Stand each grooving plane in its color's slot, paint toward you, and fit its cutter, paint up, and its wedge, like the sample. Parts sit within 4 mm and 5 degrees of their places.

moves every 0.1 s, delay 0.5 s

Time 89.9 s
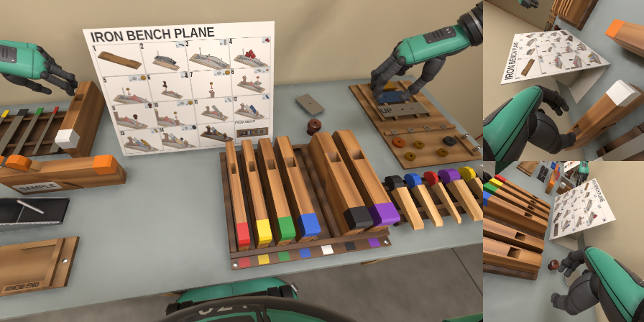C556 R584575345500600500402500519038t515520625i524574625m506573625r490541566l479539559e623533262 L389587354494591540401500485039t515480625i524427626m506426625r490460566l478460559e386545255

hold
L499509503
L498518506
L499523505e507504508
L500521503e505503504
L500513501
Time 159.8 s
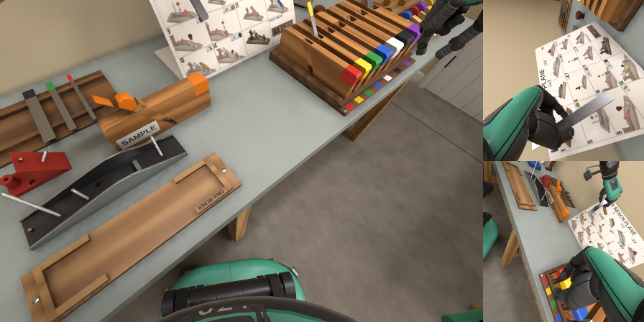C561 R586554336500600501402500520008t515530625i516563625m506544574r490540566l478539560e624528256 L471544377443570543441501419008t516471625i515439626m506456567r490458559l478460554e420529283

L501498498 B517439465
L500498498 B515445469
B513455473
B510465480
B507478487
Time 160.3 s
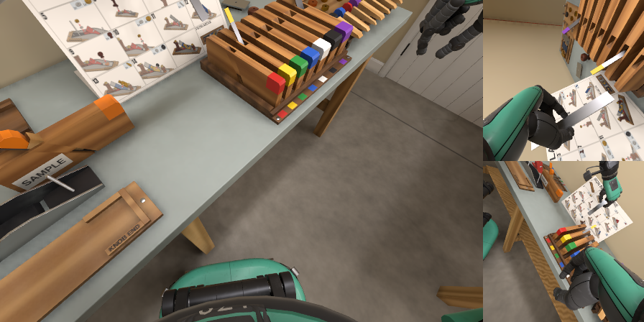C561 R585554336500600500402500520008t515530625i516563625m506544574r490540566l478539560e621528256 L471544377442569543441500419008t516471625i515439626m506456567r490458559l478460554e418529281

hold
hold
hold
hold
hold
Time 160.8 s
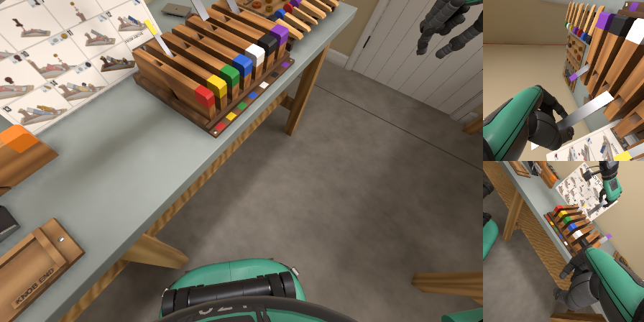C561 R585555336499600500402499520008t515530625i516563625m506544574r490540566l478539560e623528255 L471544376442569543441500419008t516470624i515438626m506456567r490458559l478460554e420529283

hold
hold
hold
L498503510
L499507522
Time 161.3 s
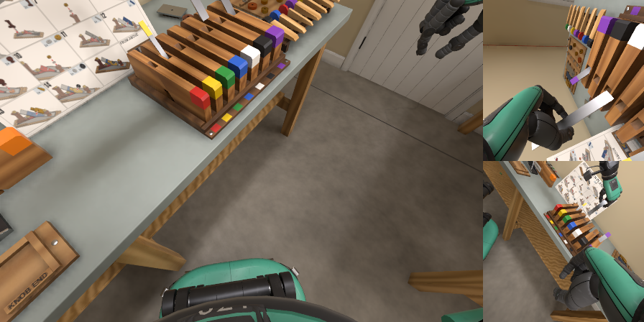C561 R585554336500600500402500520008t515530625i516563625m506544574r490540566l478539560e625528256 L471544377442569543441500419008t516470624i515438626m506456567r490458559l478460554e423529284

L498514534
L498518538500501500500t498494499i501507498
L498522528
L499522512
L499515502
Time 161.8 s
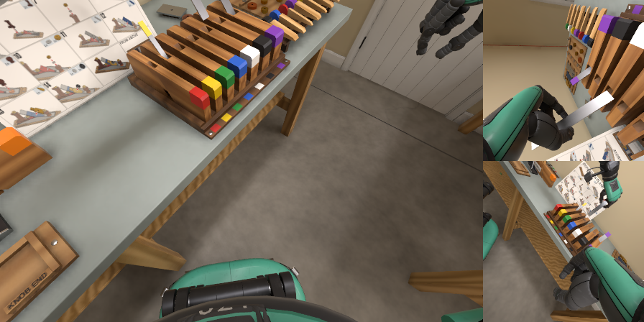C561 R585554336500600501402500520008t515530625i516563625m506544574r490540566l478539560e625528256 L470545379442569543441500419008t516470624i515438626m506456567r490458559l478460554e423529284

Lt501494498
hold
hold
hold
hold
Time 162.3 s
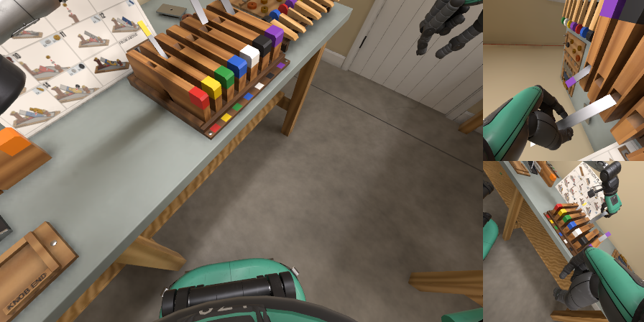C561 R585554336500600500402500520008t515530625i516563625m506544574r490540566l478539560e625528256 L470554392442570543440500420008t514471624i515439626m506456567r490458559l478460554e432531286

L501499500
hold
L502499500
hold
hold
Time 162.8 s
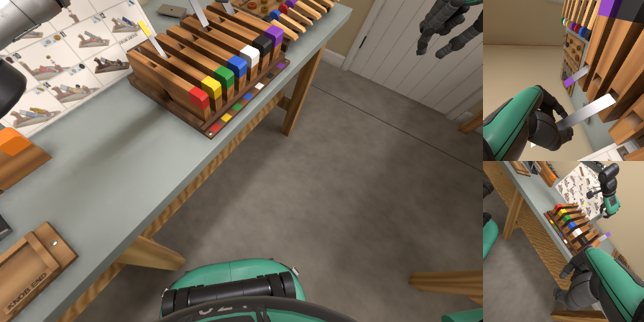C561 R585554336500600500402500520008t515530625i516563625m506544574r490540566l478539560e625528256 L469555392442570543440500420008t514471624i515439626m506456567r490458559l478460554e432532286

hold
L499504503
L499508506
L499509506t502494499i501506499
L499506505
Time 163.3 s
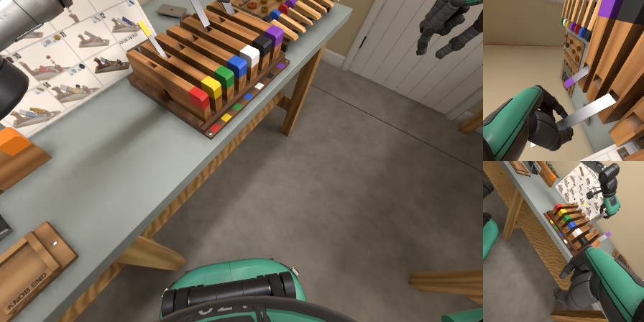C561 R585554336500600500402500520008t515530625i516563625m506544574r490540566l478539560e625528256 L470555392442570543440500420008t514471624i515439626m506456567r490458559l478460554e432532286

L499504504
L499503504
L499503504
L499503504
L498503503
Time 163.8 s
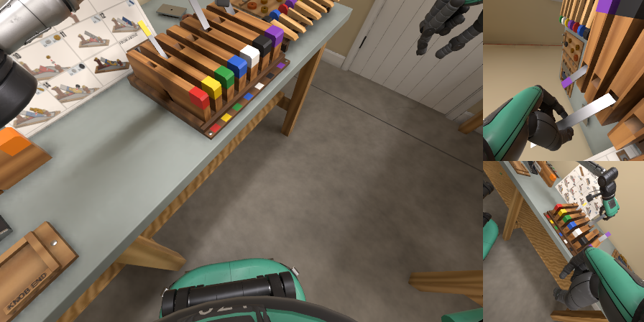C561 R585554336500600500402500520008t515530625i516563625m506544574r490540566l478539560e625528256 L470558394442570543440500420008t515471624i515439626m506456567r490458559l478460554e434533287

L499503502
L501504500
L503504498
L504505496
L504506495
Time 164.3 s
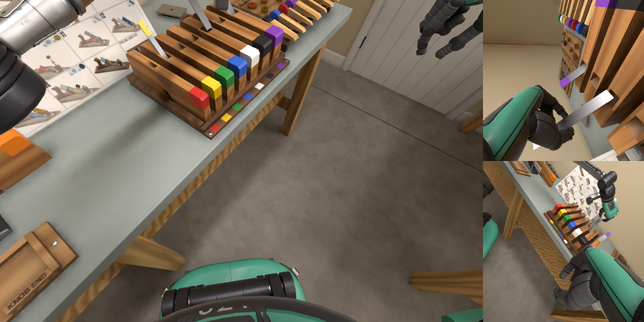C561 R585554336500600500402500520008t515530625i516563625m506544574r490540566l478539560e625528256 L469560396442570543440500420008t516470624i516439626m506456567r490458559l478460554e436533287

L503505496
hold
hold
hold
L496494502t499494499
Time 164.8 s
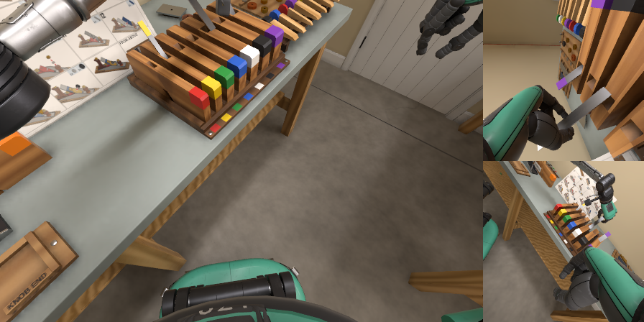C561 R585554336500600500402500520008t515530625i516563625m506544574r490540566l478539560e625528256 L470563396442570543440500420008t516470624i516439626m506456567r490458559l478460554e436534287

L494489504
L493486502501500499500
L496486497501500499500
L499487492502499499500e489495499
L502488489502499498500
L503489487501499498500
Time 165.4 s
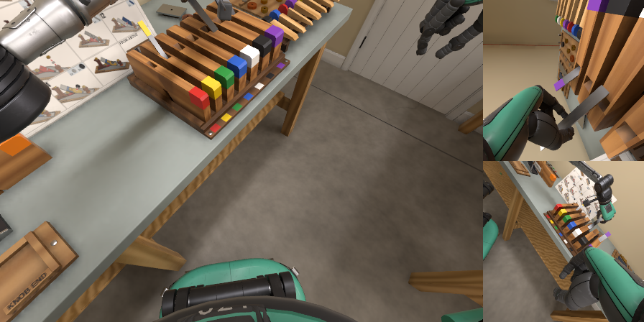C561 R585554336500600500402500520008t515530625i516563625m506544574r490540566l478539560e625528256 L470563395442570543440500420008t516470624i516439626m506456567r490458559l478460554e435535287

L502490488501499498500
hold
L500498497
hold
hold
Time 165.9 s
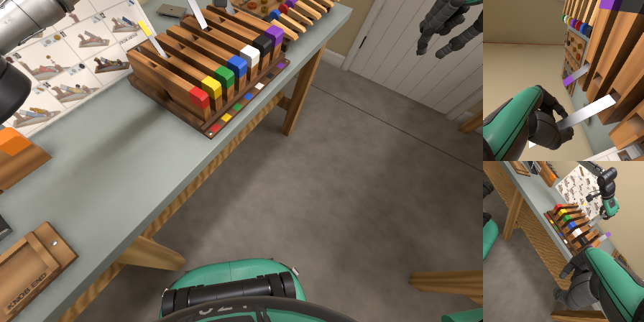C561 R585554336500600500402500520008t515530625i516563625m506544574r490540566l478539560e625528256 L469557394443569544441503420008t515470624i516439626m506456567r490458559l478460554e432533286

hold
L499503502
L497508504
L496511506
L496509506
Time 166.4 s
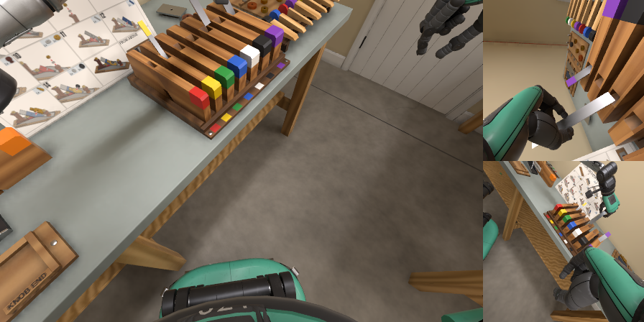C561 R585554336500600500402500520008t515530625i516563625m506544574r490540566l478539560e625528256 L469554391444570545442505419008t515470624i516439626m506456567r490458559l478460554e429533286

L498506505
L498504504
L499503504
L499503503
L499503503
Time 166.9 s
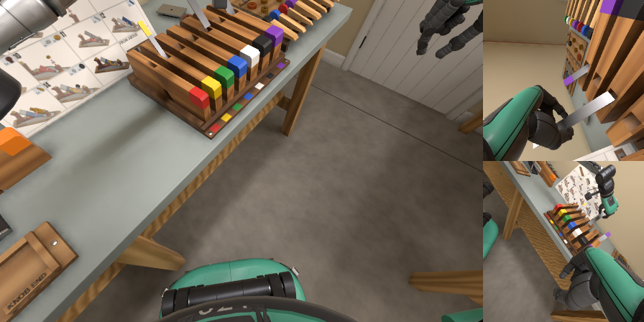C561 R585554336500600500402500520008t515530625i516563625m506544574r490540566l478539560e625528256 L468557392444570544442505419008t515470624i516439626m506456567r490458559l478460554e429534286

L499503503
L499503503
L500503502
L501504500
L502504498
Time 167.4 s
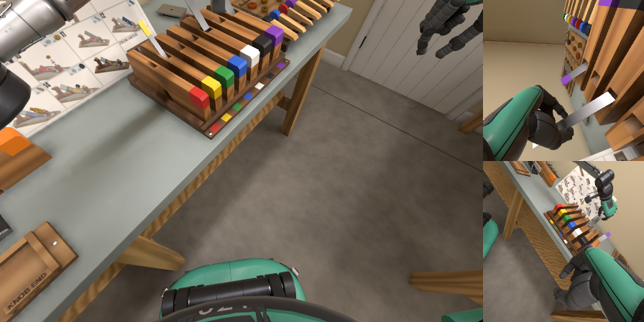C561 R585554336500600500402500520008t515530625i516563625m506544574r490540566l478539560e625528256 L467560394444570544442505419008t515470624i516439626m506456567r490458559l478460554e431535286

L503506496
L504506495
L503504496
hold
hold
